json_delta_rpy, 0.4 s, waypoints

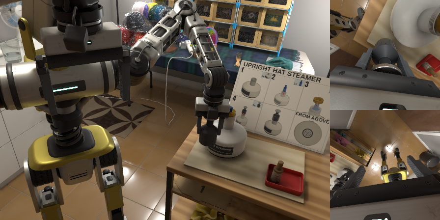R 403 24 494, 0 0 -100, 0 -100 0, 110. L 180 451 152, 0 0 -100, 48 87 0, 61. Base. Camera 824 -39 735, -76 37 -54, 42 91 3

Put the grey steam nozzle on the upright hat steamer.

{"right": {"position": {"x": 0.1, "y": -0.2, "z": 0.0}}, "left": {"position": {"x": -33.6, "y": 92.6, "z": 116.3}, "rotation": {"roll": -0.1, "pitch": 0.4, "yaw": 26.3}, "grip": 0.46}, "base": {"forward": -0.3, "left": 0.0, "turn_left": 0.0}}
